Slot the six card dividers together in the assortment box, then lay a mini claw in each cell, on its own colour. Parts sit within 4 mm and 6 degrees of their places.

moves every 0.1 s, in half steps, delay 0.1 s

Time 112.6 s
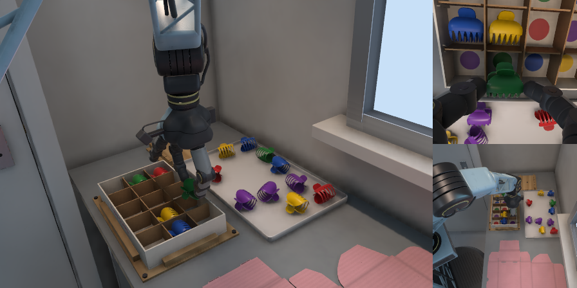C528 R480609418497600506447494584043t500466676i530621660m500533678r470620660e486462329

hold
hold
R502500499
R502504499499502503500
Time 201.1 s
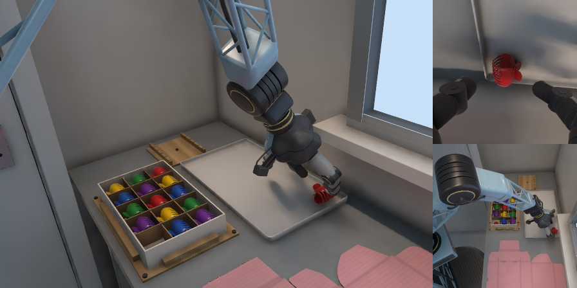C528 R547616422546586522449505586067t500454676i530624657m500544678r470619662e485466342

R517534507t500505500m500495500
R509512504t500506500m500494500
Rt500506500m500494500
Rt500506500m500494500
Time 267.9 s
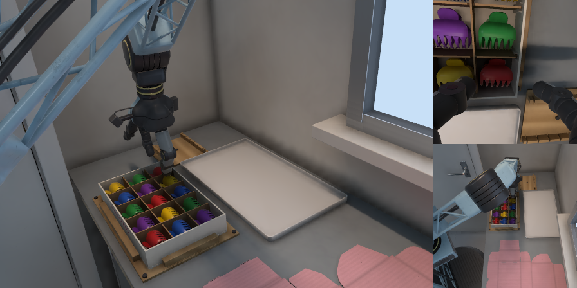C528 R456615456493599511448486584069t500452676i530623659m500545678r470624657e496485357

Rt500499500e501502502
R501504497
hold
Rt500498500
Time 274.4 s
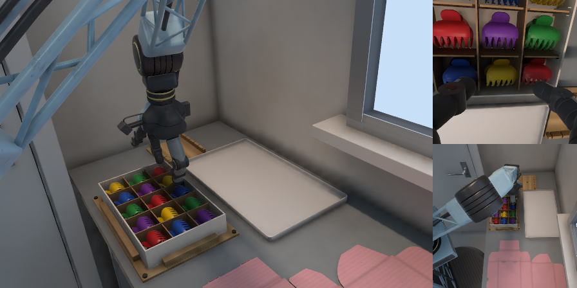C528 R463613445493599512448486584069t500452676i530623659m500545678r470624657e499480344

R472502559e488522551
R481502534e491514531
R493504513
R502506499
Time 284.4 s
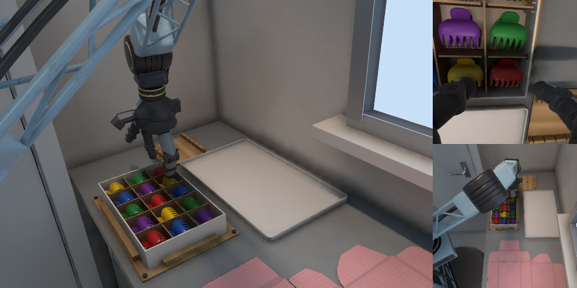C528 R458615453493599511448487584069t500452676i530623659m500545678r470624657e497484355

R496496496
R500484496
R504472489500500500500
R516456461496500497500e497470459
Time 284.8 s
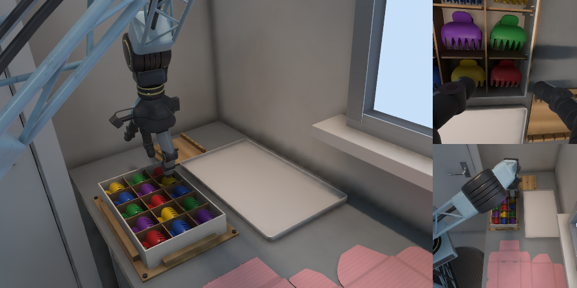C528 R457613453493599511448487584070t500452676i530623659m500545678r470624657e496483354

R527446430490500494500e495456437
R542442405487500491500
R543446398485500492500
R532460417488500495500
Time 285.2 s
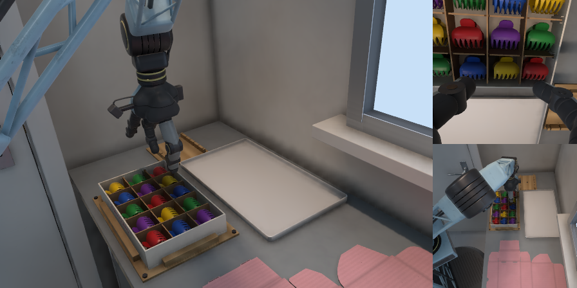C528 R464602437498600505447494585070t500452676i530623659m500545678r470624657e495474342

R520476447491500496500
R511490477
R504498494496500500500
hold
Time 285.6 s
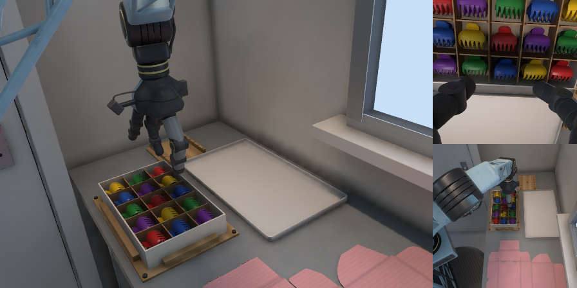C528 R467598428500600501447499585070t500452676i530623659m500545678r470624657e491467332

hold
R496512513503500501500
R495528530506500504500e522526520
R491554558513500509500e537550537
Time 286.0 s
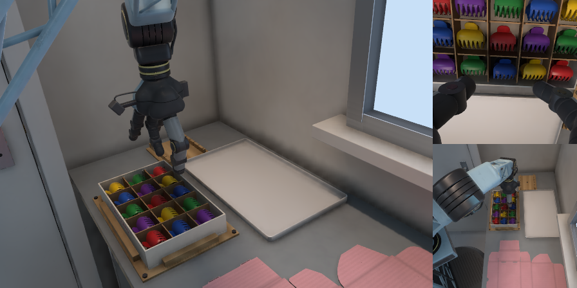C528 R467599429500600501447499585070t500452676i530623659m500545678r470624657e492468333

R491570576517500512500e540562549
R493564562515500508500e531552543
R494546537509500504500
R497524513
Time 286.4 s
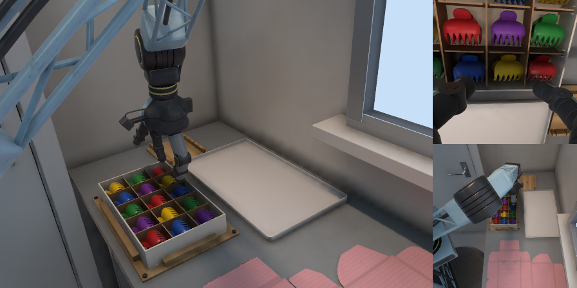C528 R466612442493599510448488584070t500452676i530623659m500545678r470624657e499479342

R499512503
R501506497
R503504496
R504506498
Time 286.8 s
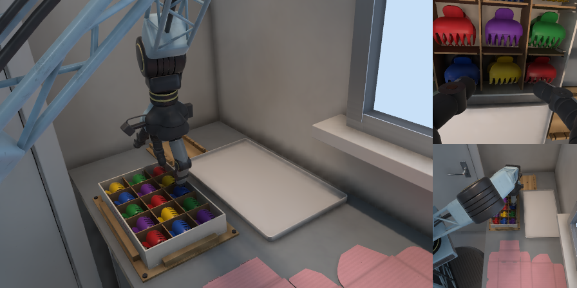C528 R465615443493599511448487584070t500452676i530623659m500545678r470624657e500481344

R502506499
R500506496
R501504493
R501504493503500501500t500499500
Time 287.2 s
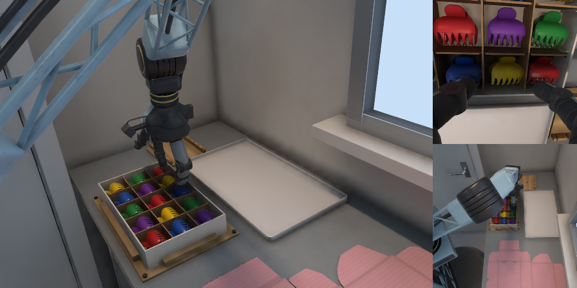C528 R466615442493599511448487584069t500453676i530623659m500545678r470624657e500481344

R497504495
hold
R496502497
hold
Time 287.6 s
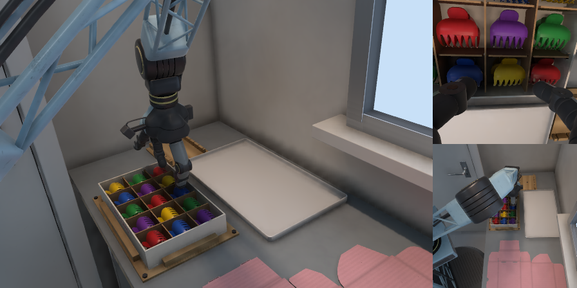C528 R465615441493599511448487584069t500453676i530623659m500545678r470624657e500480343

R496500497t500498500
R496498497
R496498497
R497494499
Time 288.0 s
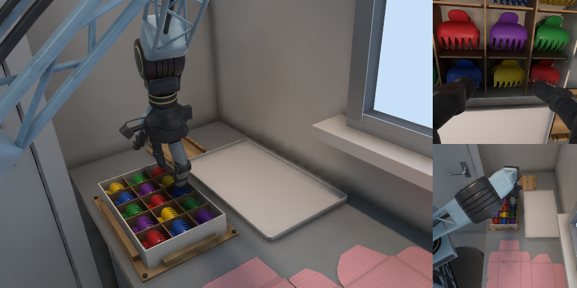C528 R465615441493599512448486584070t500452676i530623659m500545678r470624657e500480343

R495492507t500501500
R484492530
R471496557
R465500569e489526559
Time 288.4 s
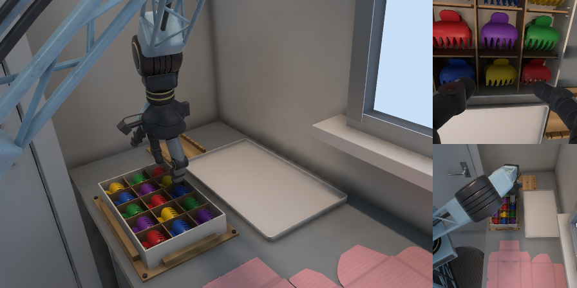C528 R463613445493599512448486584070t500452676i530623659m500545678r470624657e499480344

R468502561e489524553
R482504536e492516533
R493506513e496506513
R500504500e501502502
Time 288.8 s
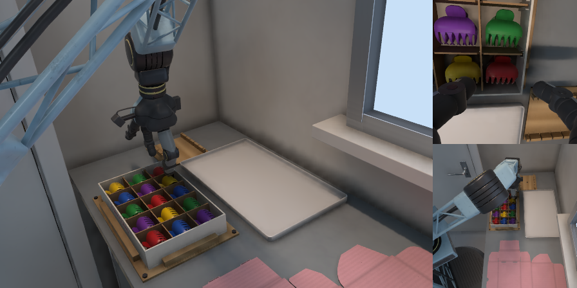C528 R457614455493599511448486584069t500452676i530623659m500545678r470624657e497484355

R503504496
R503506496
R501506497
R502504495
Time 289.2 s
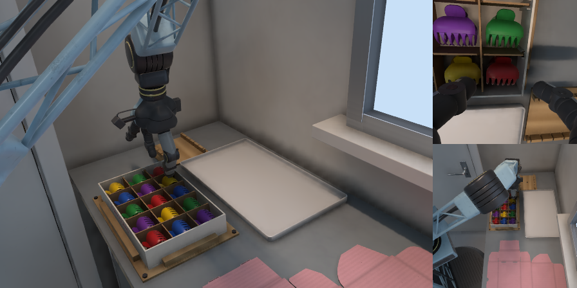C528 R457615455493599512448486584069t500453676i530623659m500545678r470624657e497485355

R503504492t500499500
R501504493
R497504495
Rt500498501
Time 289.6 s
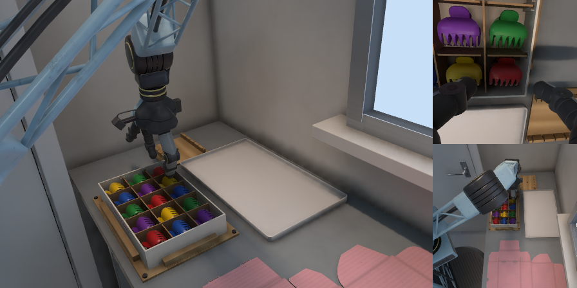C528 R458615454493599512448486584068t500453675i530623659m500545678r470624657e497484354

R497502495
R498500496
R496500497
R496500497
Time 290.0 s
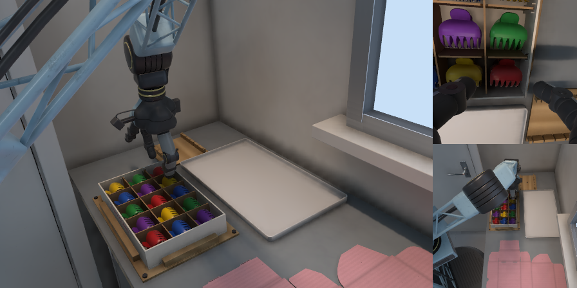C528 R457615453493599512448486584070t500452676i530623659m500545678r470624657e497484354

R496498497t500499500
hold
R499500498
Rt500501500
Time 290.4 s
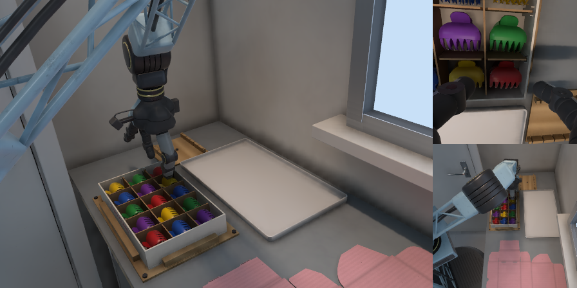C528 R457615453493599512448486584070t500451676i530623659m500545678r470624657e496483354

hold
hold
R502486499
R504470491499500498500
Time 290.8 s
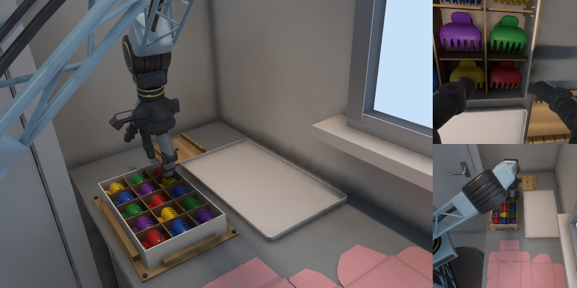C528 R457614453493599512448486584070t500452676i530623659m500545678r470624657e497483354

R515454463494500496500
R527448430490500494500e494456440
R540444406487500493500e492448421
R543446398485500492500e486446420
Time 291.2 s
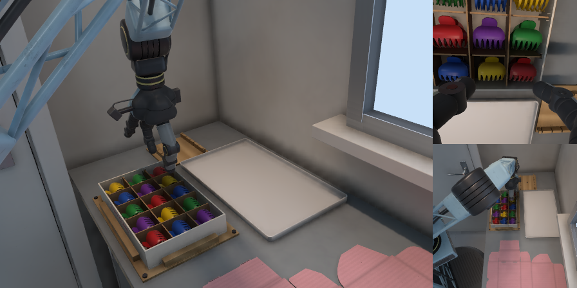C528 R461605443496600508448491585070t500452676i530623659m500545678r470624657e495477346

R533460418486500494500
R520476447491500496500
R511490477495502498500
hold
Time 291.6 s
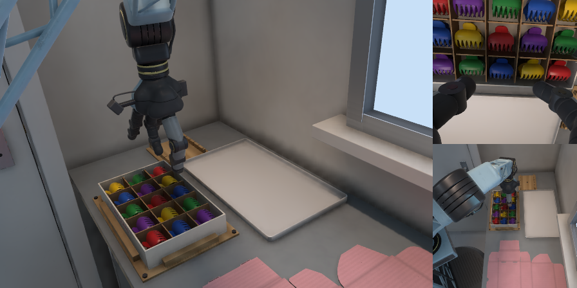C528 R467598428500600501447499585070t500452676i530623659m500545678r470624657e492468333

hold
hold
R494500514501498502500
R488502533504498503500
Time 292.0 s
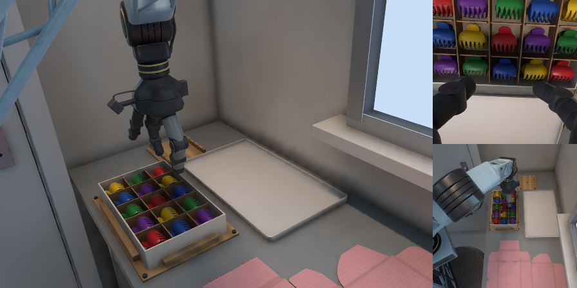C528 R467597428500600500448500585070t500452676i530623659m500545678r470624657e492467333

R476510564509500504500
R468522588512500505500e515540560
R463550599513500507500e521560577
R465574596513500507500
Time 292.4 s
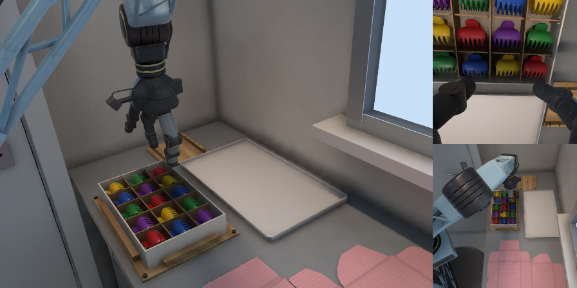C528 R462601442496600506447493585070t500452676i530623659m500545678r470624657e494472341

R473568567510500506500
R485548537508498503500
R496526513
R500514504503500501500
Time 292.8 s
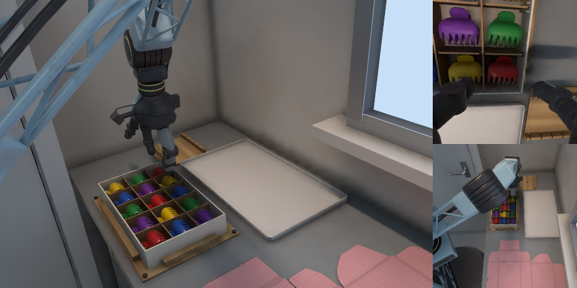C528 R457613455493599511447487584070t500452676i530623659m500545678r470624657e496484354

R502506499
R503504496
R503504496
R501506497
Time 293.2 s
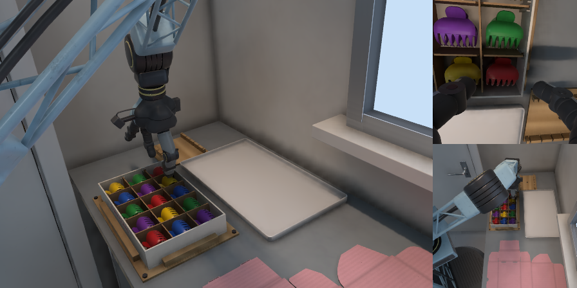C528 R457615455492599511448486584070t500452676i530623659m500545678r470624657e497484355

R502504495
R501504493
Rt500499500
R498504496
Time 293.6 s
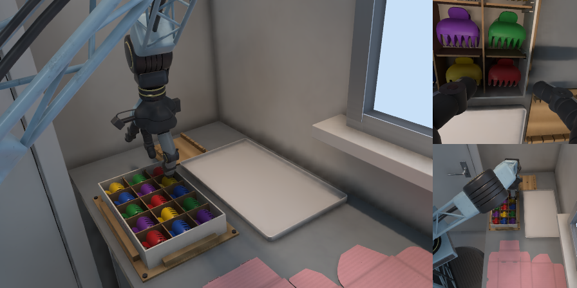C528 R457615454493599511447487584069t500453676i530623659m500545678r470624657e496484355

R496504497
R496502497
R498500496t500498500
R498500496
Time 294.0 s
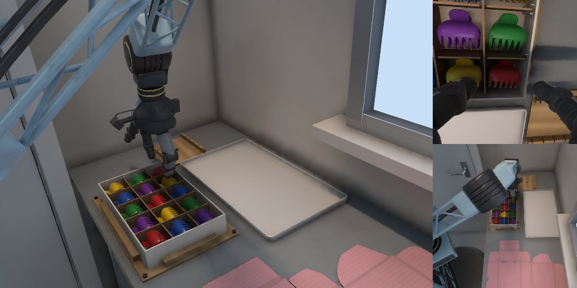C528 R457615454493599511447487584069t500453676i530623659m500545678r470624657e496484355

R496500497
R496496497
R498484496
R504470489e501486479
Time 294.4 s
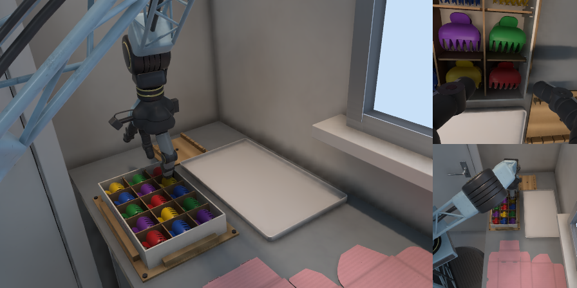C528 R456614453493599511448486584070t500452676i530623659m500545678r470624657e496483354

R516456461496500496500t500501500e500470460
R530448431490500494500e493454438
R542442405487500493500e486444424
R545446399485500492500e482444420
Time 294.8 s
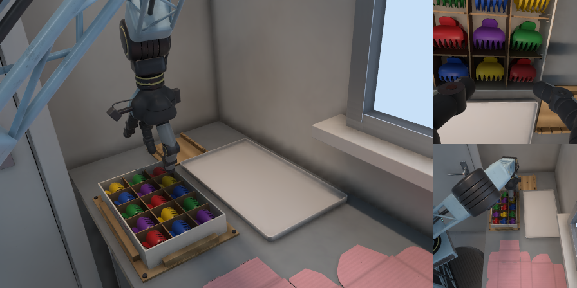C528 R461605443496600508447491584070t500452676i530623659m500545678r470624657e495477346

R535460418487500493500e485458438
R521476449491500496500
R512490478
R503498492496500500500
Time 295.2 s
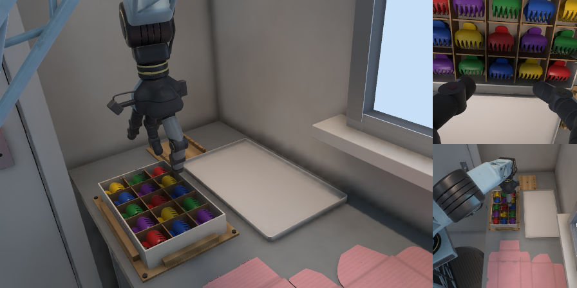C528 R467598428500600501447499585070t500452676i530623659m500545678r470624657e492468333

hold
hold
R489508492
R473520482
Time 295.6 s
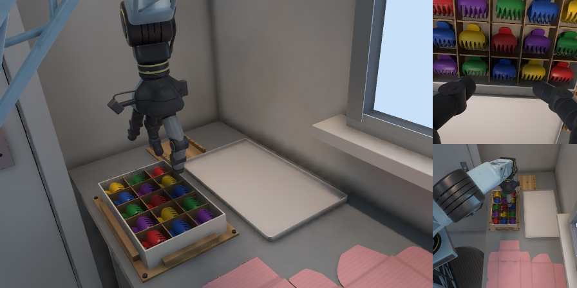C528 R467598428500600500447500585070t500452676i530623659m500545678r470624657e492468333

R445540467
R426554455500502500500e477490521
R435548459e481494521
R457530472e488496515
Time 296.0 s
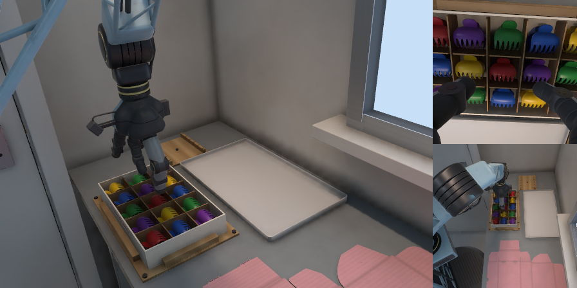C528 R455607420500600500448500585070t500452676i530623659m500545678r470624657e489466335

R483512488e496498506
R494504496e501502502
R500500500500500500500e502502499
hold
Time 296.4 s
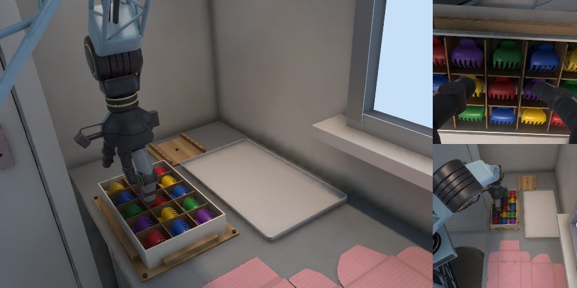C528 R452609418500600500448500585070t500452676i530623659m500545678r470624657e487465337

R501498497
R504500487504500503500
R507502470507500505500
R514506444513500509500e477462437
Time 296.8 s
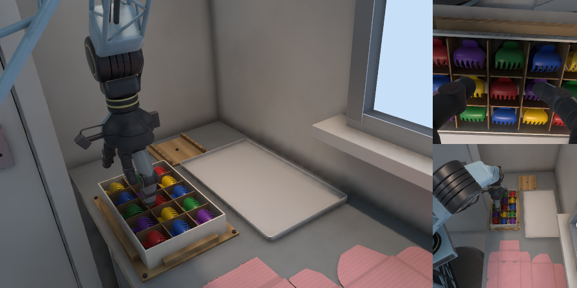C528 R452609416499600501448498585070t500452676i530623659m500545678r470624657e488465336

R517512427516498510500e455446429
R514516439513500509500e468462449
R510520466507500505500e494488479
R506518490e505502497
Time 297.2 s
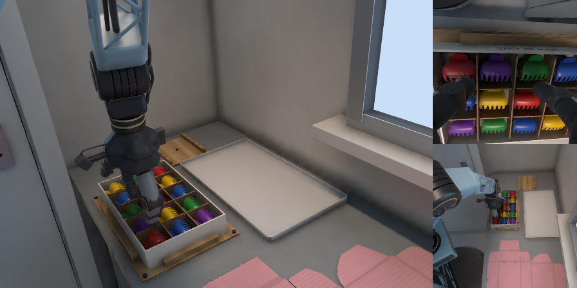C528 R455612404493599511448487584070t500452676i530623659m500545678r470624657e482457324

R501510497500500500500
R499506498
R501506497
R501506497
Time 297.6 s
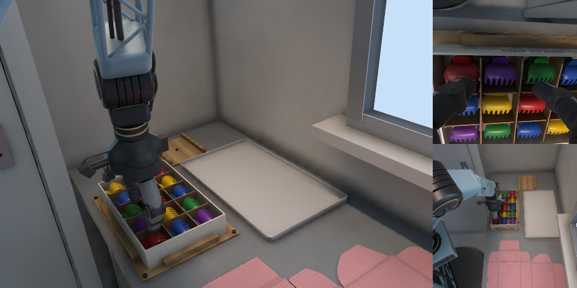C528 R455614404493599512448486584070t500452676i530623659m500545678r470624657e482458324

R501506497
R502504495
R501502493
R499502494t500499500
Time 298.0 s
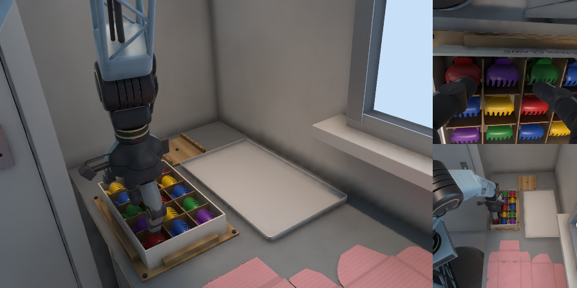C528 R456615403493599511448487584069t500453676i530623659m500545678r470624657e482458324

R498502496
R498502496
R498500496
Rt500498501
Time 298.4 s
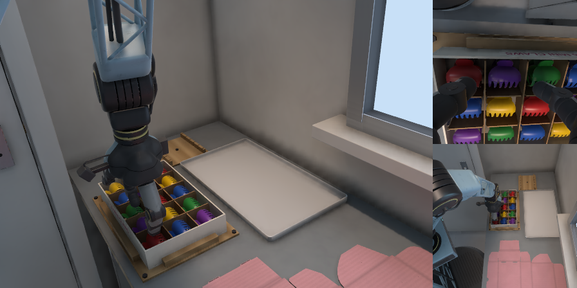C528 R455615402493599511448487584069t500453675i530623659m500545678r470624657e482457324

R497498499
R496496497
hold
R499496498t500501500
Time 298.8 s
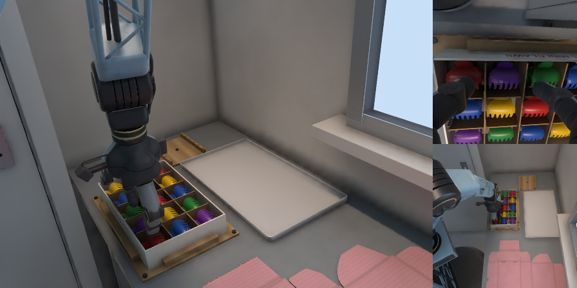C528 R455615402493599511448487584071t500451676i530623659m500545678r470624657e481457323

R497494504
R489492519
R480494539
R467498564
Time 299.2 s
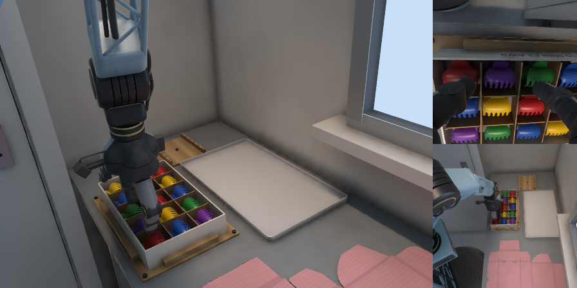C528 R453613404493599512448486584070t500452676i530623659m500545678r470624657e481457324

R456500578
R453500584e498524572
R456500581e498526568
R467500564e498520553
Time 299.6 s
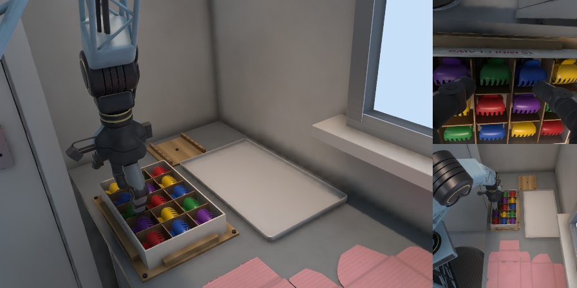C528 R445613420493599511448487584070t500452676i530623659m500545678r470624657e480460336

R477502543
R488504522
R496506506
R502504499
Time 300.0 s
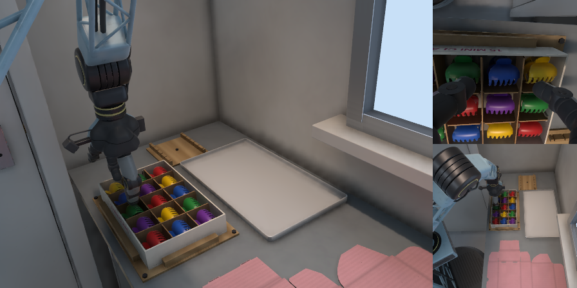C528 R440614428493599511448487584070t500452676i530623659m500545678r470624657e480464345

R502504495
R503506496
R501506497
R500504496
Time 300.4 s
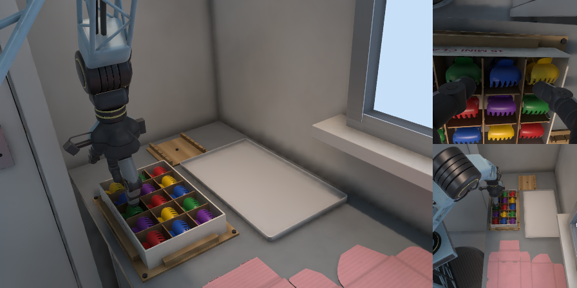C528 R441615427493599511448486584070t500452676i530623659m500545678r470624657e480464346

R501504493
R501504493
Rt500499500
R496502497
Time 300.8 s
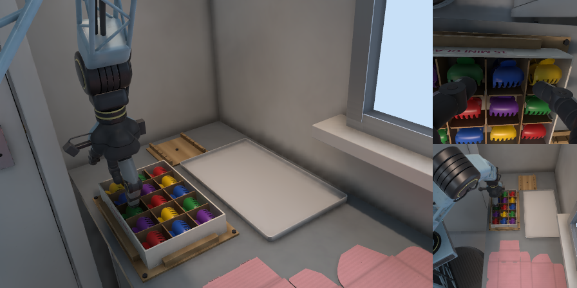C528 R441615426493599511448487584069t500453676i530623659m500545678r470624657e480464345

hold
R496500497
R496500497
R496498497
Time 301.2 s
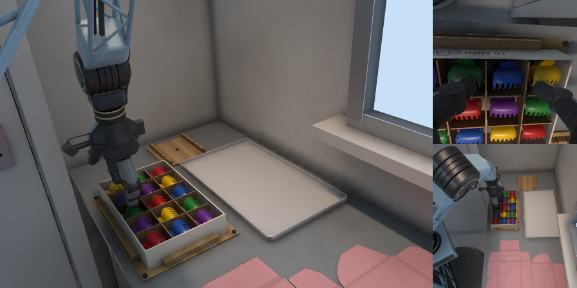C528 R440615426493599511448487584069t500452676i530623659m500545678r470624657e479463345

R496496497
hold
hold
hold
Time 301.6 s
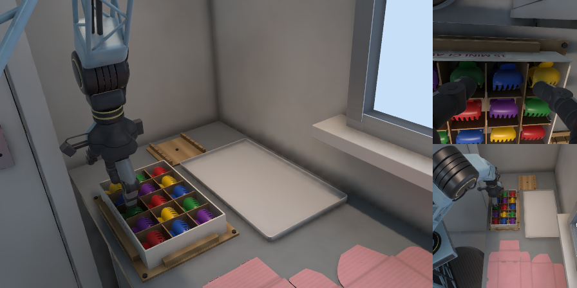C528 R440614425493599512448486584070t500452676i530623659m500545678r470624657e479463345

R500496500
R496492506
R488492533
R476496559
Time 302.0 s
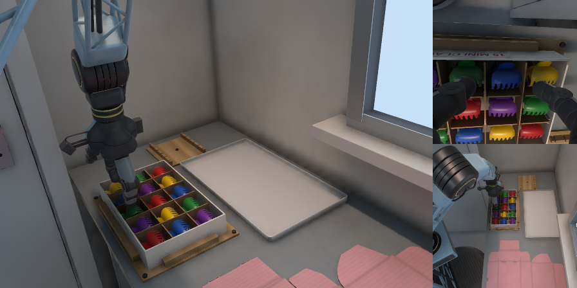C528 R439613426493599512448486584070t500452676i530623659m500545678r470624657e479463344

R470502569
R474502560e498526548
R485504537e501518529
R496506513
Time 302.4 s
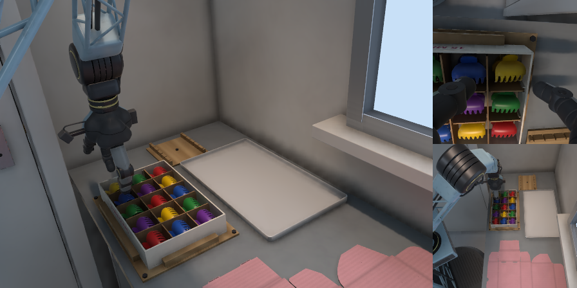C528 R434614439493599511448487584070t500452676i530623659m500545678r470624657e478467354

hold
R500504496
R501506497
R501508497
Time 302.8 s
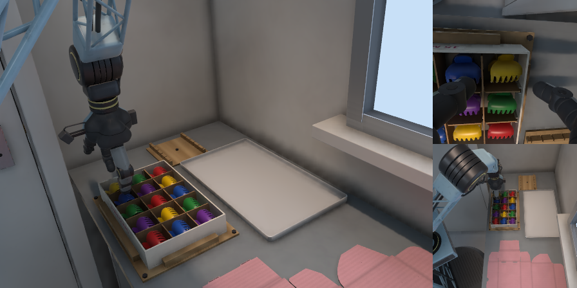C528 R434615440493599511448486584070t500452676i530623659m500545678r470624657e478468355

R501506497
R501506493
hold
R500504496
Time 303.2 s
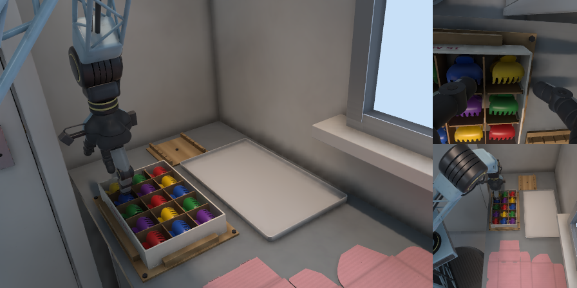C528 R434615439493599511448487584069t500453676i530623659m500545678r470624657e478468356

R498504496
R496502497
R496500497
hold
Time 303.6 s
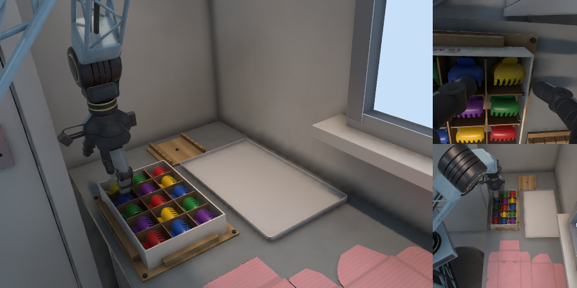C528 R433615438493599511447487584069t500453676i530623659m500545678r470624657e477468355

R498498496
R498496496t500499500
R497494499
R495492507
